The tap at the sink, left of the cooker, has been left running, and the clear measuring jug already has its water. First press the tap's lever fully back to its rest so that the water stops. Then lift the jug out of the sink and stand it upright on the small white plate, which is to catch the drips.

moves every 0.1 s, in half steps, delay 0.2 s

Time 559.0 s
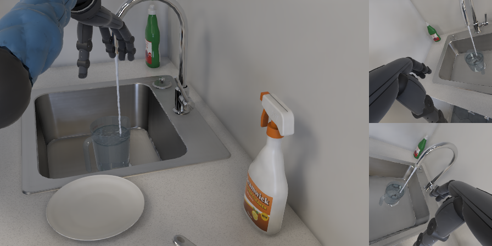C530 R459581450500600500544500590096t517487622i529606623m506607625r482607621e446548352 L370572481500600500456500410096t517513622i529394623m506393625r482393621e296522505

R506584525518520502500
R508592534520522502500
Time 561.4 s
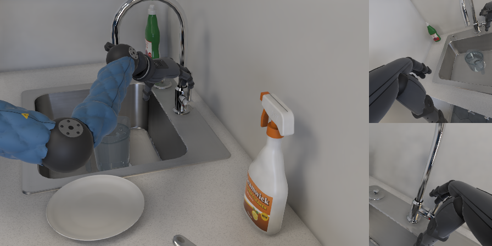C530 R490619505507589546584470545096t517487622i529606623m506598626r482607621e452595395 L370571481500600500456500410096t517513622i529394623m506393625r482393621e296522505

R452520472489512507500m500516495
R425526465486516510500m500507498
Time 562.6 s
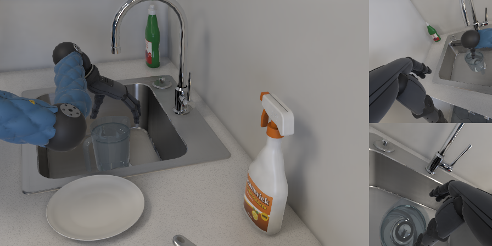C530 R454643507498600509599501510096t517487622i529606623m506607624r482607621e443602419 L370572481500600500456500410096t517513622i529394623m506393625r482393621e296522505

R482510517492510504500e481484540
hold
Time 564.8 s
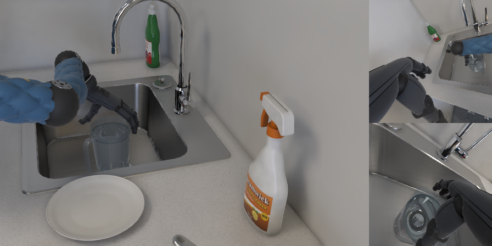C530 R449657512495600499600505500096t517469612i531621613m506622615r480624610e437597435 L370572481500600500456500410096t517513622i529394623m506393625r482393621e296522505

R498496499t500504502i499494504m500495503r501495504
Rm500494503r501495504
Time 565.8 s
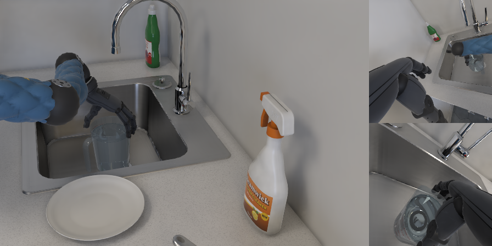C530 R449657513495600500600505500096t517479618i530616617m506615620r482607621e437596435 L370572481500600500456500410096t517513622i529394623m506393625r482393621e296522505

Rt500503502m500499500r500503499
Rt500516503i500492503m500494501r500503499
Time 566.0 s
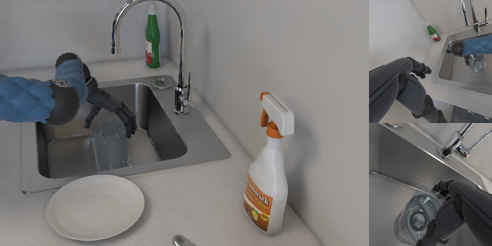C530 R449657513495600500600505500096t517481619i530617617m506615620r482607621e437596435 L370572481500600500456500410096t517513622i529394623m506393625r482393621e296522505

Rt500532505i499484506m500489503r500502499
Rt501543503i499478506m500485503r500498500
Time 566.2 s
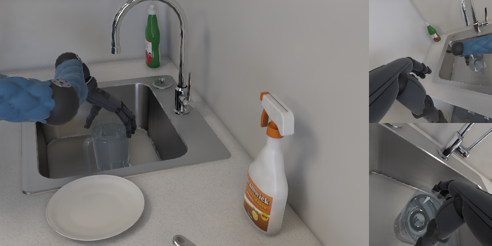C530 R449657513495600500600505500096t517482620i530617617m506615620r482609620e437596435 L370572481500600500456500410096t517513622i529394623m506393625r482393621e296522505

Ri499479506m500484503
Ri499479506m500483503r500494502
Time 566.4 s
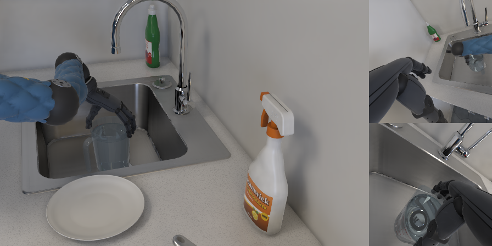C530 R449657513495600500600505500096t517487620i530614618m506615621r482610620e437596435 L370572481500600500456500410096t517513622i529394623m506393625r482393621e296522505

Ri499480506r500495501
Ri499480506
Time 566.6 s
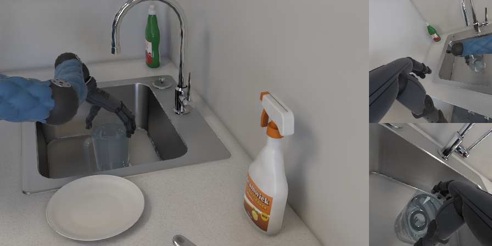C530 R449657513495600500600505500096t516487620i530613618m506615621r482609620e437596435 L370572481500600500456500410096t517513622i529394623m506393625r482393621e296522505

Ri499480506r500496501
Ri499480506r500503500
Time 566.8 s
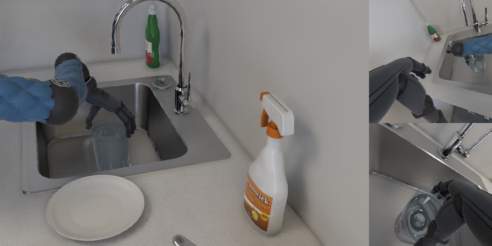C530 R449657513495600500600505500096t516487620i530613618m506614621r482608620e437596435 L370572481500600500456500410096t517513622i529394623m506393625r482393621e296522505

R499488496
R499474496i499480506r500495502
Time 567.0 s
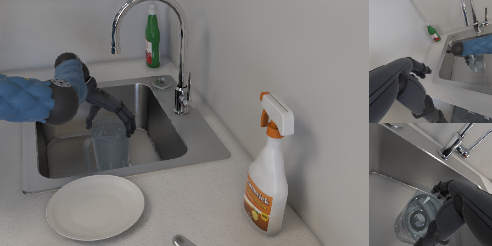C530 R449657513495600500600505500096t516487621i530614618m506614621r482608620e437596435 L370572481500600500456500410096t517513622i529394623m506393625r482393621e296522505

R496460488502496501500i499479506r500497501
R487448475503490499500t502538502i499478506r500499500
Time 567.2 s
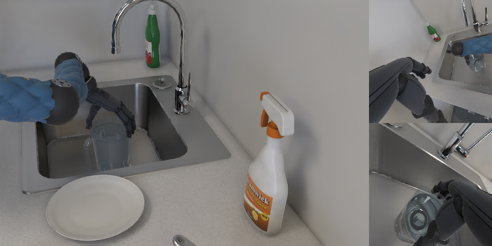C530 R449657512494600499600506499096t516488621i530615618m506615621r482611620e437596435 L370572481500600500456500410096t517513622i529394623m506393625r482393621e296522505

R479444449501482498500
R473452430500476500500
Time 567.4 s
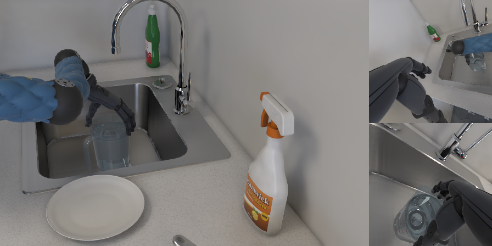C530 R448653511494600500600506502096t517488621i530615618m506615621r482610620e439595433 L371572482500600500456500410096t517513622i529394623m506393625r482393621e296522505

R469466420500474500500t502538502i499478506r500496501
R467472420498472499500
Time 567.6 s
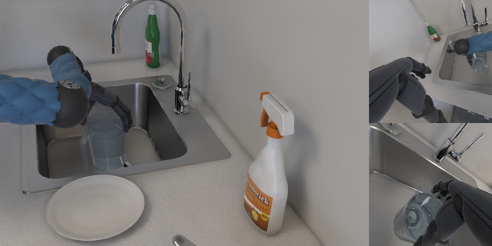C530 R446648504495600500599505510096t517488621i530615617m506615621r482610620e443593427 L370571481500600500456500410096t517513622i529394623m506393625r482393621e296522505

R471472429498474499500
R476474439500478500500i499479506m500481502r500495501
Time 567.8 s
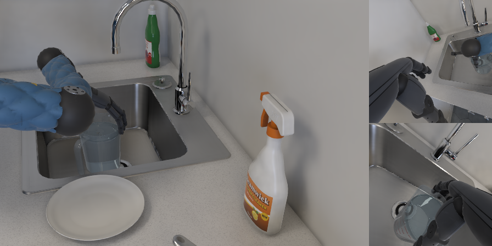C530 R443646495495600499598505520096t517488621i530615618m506615621r482609620e448592419 L370572481500600500456500410096t517513622i529394623m506393625r482393621e296522505

R480480453500484500500
R485482468500488500500
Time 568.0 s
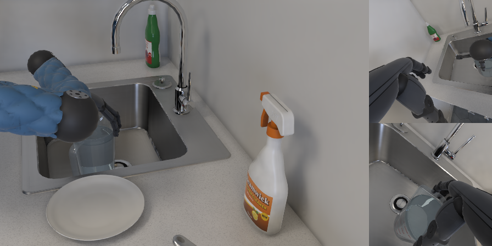C530 R440644488495600499596505529096t517488621i530614618m506615621r482609620e451590411 L370572481500600500456500410096t517513622i529394623m506393625r482393621e296522505

R489484482i499478506
R494488492498498499500i499478506m500482503
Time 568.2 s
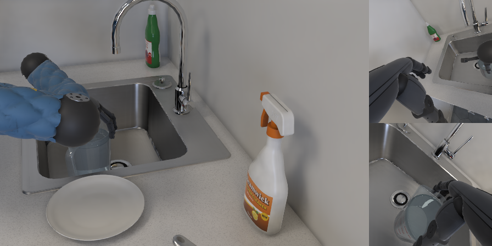C530 R438643483495600499594505534096t517488621i530614618m506615621r482609620e453589405 L370572481500600500456500410096t517513622i529394623m506393625r482393621e296522505

Ri499479506
Ri499479506
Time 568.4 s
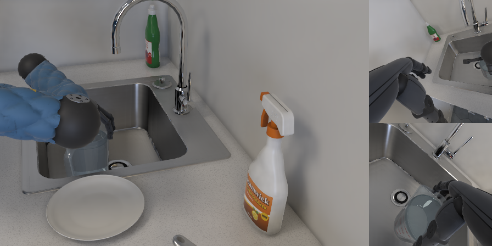C530 R438643481495600498593505536096t517488621i530614618m506615621r482609620e453588403 L370572481500600500456500410096t517513622i529394623m506393625r482393621e296522505

Ri499479506
R498488499i499479506m500481503
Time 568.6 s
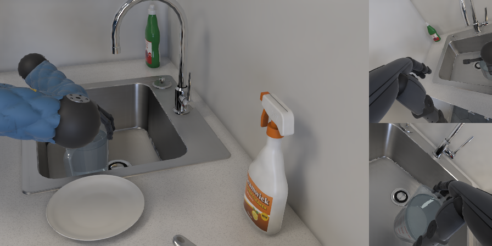C530 R438643481495600498593505536096t517488621i530614618m506615621r482609620e453588403 L370572481500600500456500410096t517513622i529394623m506393625r482393621e296522505

Rt501538502i499479506
R496486499i499479506
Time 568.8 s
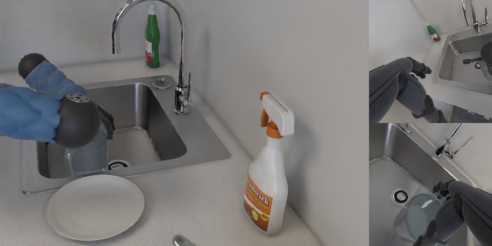C530 R438643481495600498593505536096t517488621i530614618m506615621r482609620e453588403 L370572481500600500456500410096t517513622i529394623m506393625r482393621e296522505

R496486499t501537502i499479506
Ri499479506r500495502
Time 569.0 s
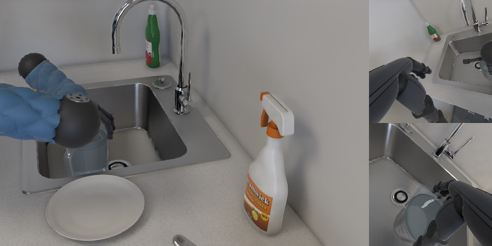C530 R438643481495600498593505536096t517488621i530614618m506615621r482609620e453588403 L370572481500600500456500410096t517513622i529394623m506393625r482393621e296522505

Ri499479506r500495502
Ri499479506r500495502
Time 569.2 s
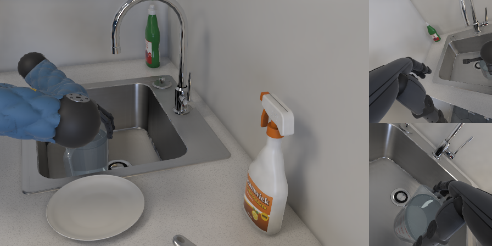C530 R438642481495600498593505536096t517488621i530614618m506615621r482609620e454588403 L370572481500600500456500410096t517513622i529394623m506393625r482393621e296522505

Ri499479506r500496501
R496484499i499479506r500497501 L496494499
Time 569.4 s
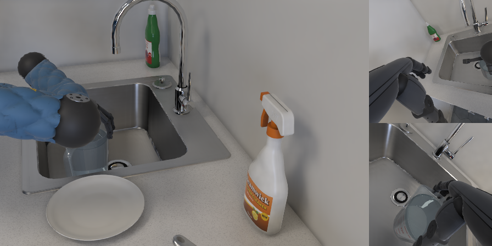C530 R438642481495600498593505536096t517488621i530614618m506615621r482609620e454588403 L370572481500600500456500410096t517513622i529394623m506393625r482393621e296522505

R496474499i499479506r500497501e498490499 L497484497e506504506
R498462499i499479506r500496501e496476499 L495470496e508498509
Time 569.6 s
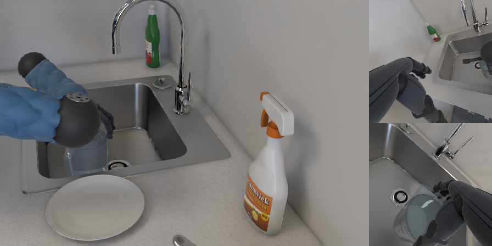C530 R438642481495600498593505536096t517488621i530614618m506615621r482609620e454588403 L370572481500600500456500410096t517513622i529394623m506393625r482393621e296522505

R496452499i499479506r500496501e496462499 L494460498e506488506
R496444499i499479506r500496501e496456499 L494452498e505482504
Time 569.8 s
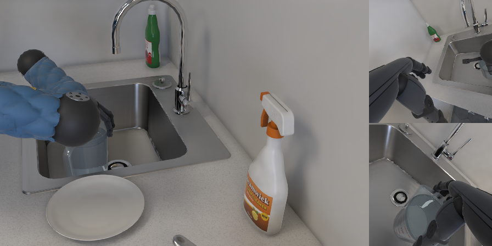C530 R438640481495600498593505536096t517488621i530614618m506615621r482609620e453588403 L371569481500600500456500410096t517513622i529394623m506393625r482393621e296522506

R496438499i499479506r500495501e498452499 L496446499e506476502
R496440499i499479506r500495502e498452499 L496448499e504474501
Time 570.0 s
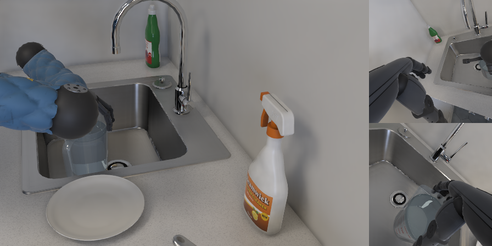C530 R437635481495600498593505536096t517488621i530614618m506615621r482609620e453583403 L370564481500600500456500410096t517513622i529394623m506393625r482393621e297521506

R498446499i500479506r500494502e497456501 L496454499e504474501
R497452501t500536502i500479506r500494502e497458501 L496458499e502474501
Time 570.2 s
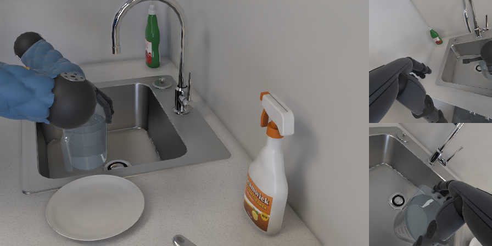C530 R437629481495600498593505536096t517488621i530614618m506615621r482609620e453578403 L370558481500600500456500410096t517513622i529394623m506393625r482393621e297518506

R496450501i500479506r499498501e498458499 L496458499e502474501
R496448499i500479506r499498501e498458499 L494458498e504474501
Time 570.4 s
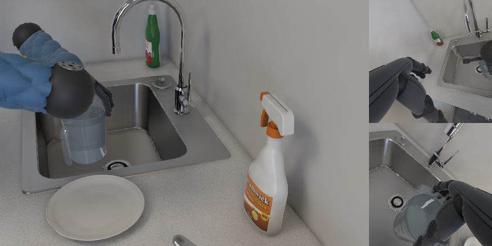C530 R438624481495600498593505536096t517488621i530614618m506615621r482609620e452573402 L370554481500600500456500410096t517513622i529394623m506393625r482393621e297515506

R497450497i500479506r499498501e498456499 L494458498e504474501
R496452499i500479506r499498500e498456499 L496458499e504474501
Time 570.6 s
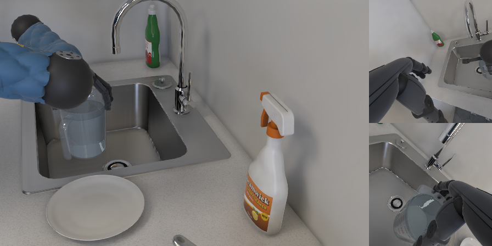C530 R437620481495600498593505536096t517488621i530614618m506615621r482609620e452569403 L370549481500600500456500410096t517513622i529394623m506393625r482393621e297511506

R498450499i500479506r499499500e498456499 L496458499e504474501
R498448499i500479506r499497501e498456499 L496456499e504474501
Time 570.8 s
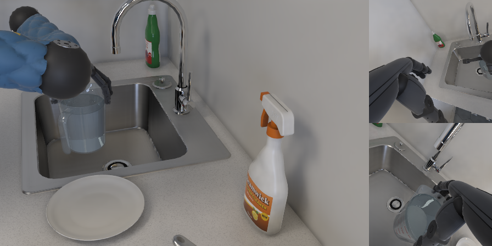C530 R437616481495600498593505536096t517488621i530614618m506615621r482610620e452564402 L370545481500600500456500410096t517513622i529394623m506393625r482393621e298508506

R496446499i500479506r500494502e498456499 L496454499e506474502
R496448499i500479506r500494502e497454501 L496456499e506476502
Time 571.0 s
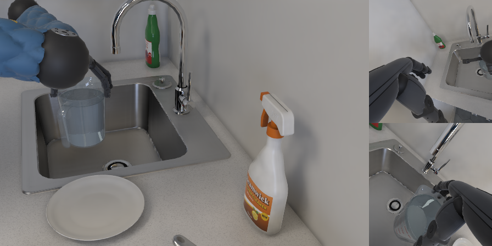C530 R438611481495600498593505536096t517488621i530614618m506615621r482610620e451560402 L370540481500600500456500410096t517513622i529394623m506393625r482393621e298505507

R496456499i500479506r499497501e497456501 L494464498e507482504
R496468499i500479506r499497501e497468501 L494476498e507494504
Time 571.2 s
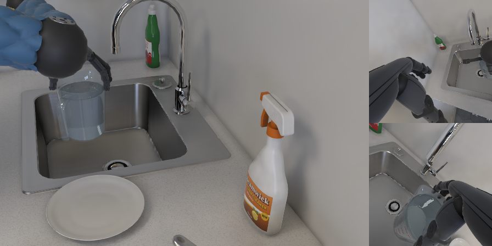C530 R438606481495600498593505536096t517488621i530614618m506615621r482609620e451555402 L371535481500600500456500410096t517513622i529394623m506393625r482393621e299502507

Ri500479506m500480503r499497501 Le509510503
Ri500479506r499497501
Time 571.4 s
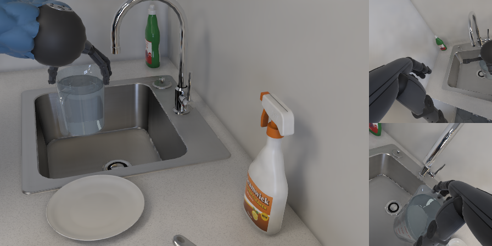C530 R438603481495600498593505536096t517488621i530614618m506615621r482609620e451550402 L370532481500600500456500410096t517513622i529394623m506393625r482393621e299499507

Rt501535502i500479506r499497501
Ri500479506r499497501
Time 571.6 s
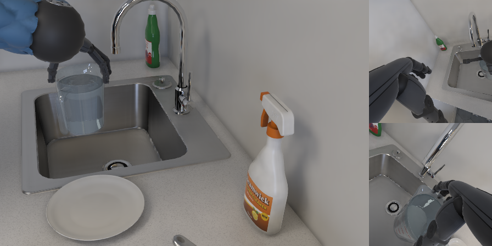C530 R437603481495600498593505536096t517488621i530614618m506615621r482609620e451548402 L370532481500600500456499410096t517513622i529394623m506393625r482393621e300500508

R496486499i500479506r499497501
Ri500479506r499497501
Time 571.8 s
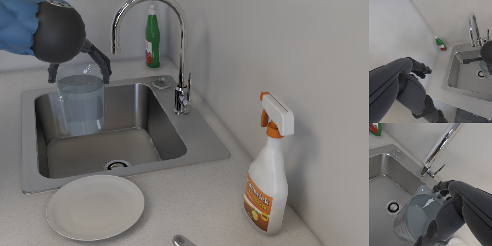C530 R438603481495600498593505536096t517488621i530614618m506615621r482609620e451549402 L371532481500600500456500410096t517513622i529394623m506393625r482393621e300501508

R498488493500498500500i500479506r499497501
R502488482500494500500i500479506r499497501
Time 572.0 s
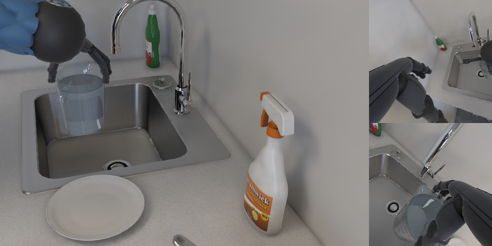C530 R438602481495600498593505536096t517488621i530614618m506615621r482609620e451549402 L370532481500600500456500410096t517513622i529394623m506393625r482393621e300501507

R507490466501492498500i500479506r499497501
R510492451501490498500i500479506r499497501
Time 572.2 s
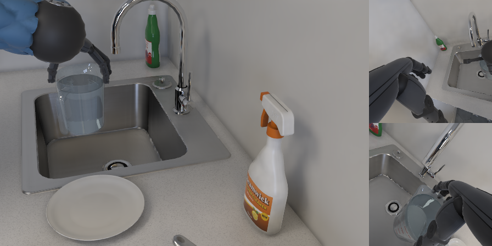C530 R438602480495600498593506537096t517488621i530614618m506615621r482609620e451548401 L370532481500600500456500410096t517513622i529394623m506393625r482393621e300501507

R515492435500486500500t502535502i500478506r499497501
R519490424500482500500i500478506r499497501
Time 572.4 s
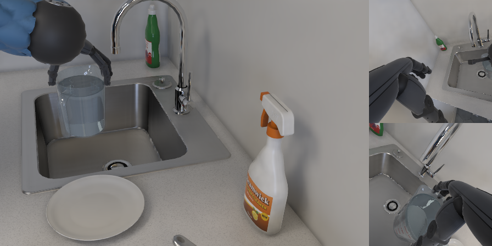C530 R439603476495600498591505541096t517488621i530614618m506615621r482609620e452547397 L371532481500600500456500410096t517513622i529394623m506393625r482393621e300501507

R520490414501478498500i500479506r499497501
R522492408501476498500i500478506r499497501
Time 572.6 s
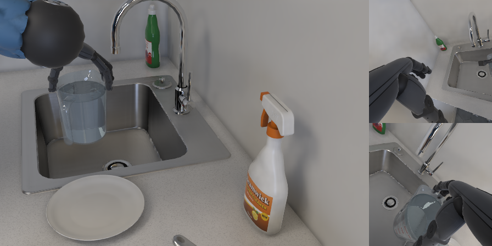C530 R441603468495600498589505546096t517488621i530614618m506615621r482609620e453545389 L371532481500600500456500410096t517513622i529394623m506393625r482393621e300501507

R522492406500478500500i500478506r499497501
R523492404500478500500t501534502i500478506r499497501
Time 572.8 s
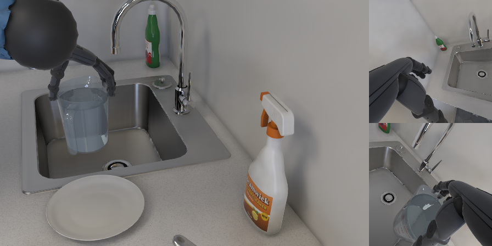C530 R444603459496600498584505554096t518488621i530614618m506615621r482609620e454541377 L371532481500600500456500410096t517513622i529394623m506393625r482393621e300501508

R525492405500476500500i500478506r499497501
R525492405500476500500i500478506r499498501
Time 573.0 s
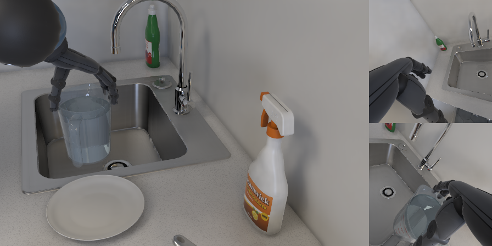C530 R447603448496600497579505561096t518488621i530614618m506615621r482609620e452534364 L371532481500600500456500410096t517513622i529394623m506393625r482393621e300501508

R522492408500478500500t500534502i500478506r499498501
R520496414500482500500i500478506r499498500
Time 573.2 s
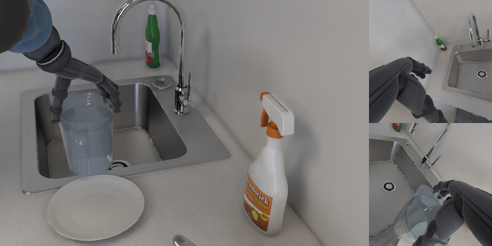C530 R450604438496600497573505569096t518488621i530614618m506615621r482609620e449527353 L371532481500600500456500410096t517513622i529394623m506393625r482393621e300501508

R519500424500484500500i500478506r499498500
R514502437500488500500i500478506r499498500
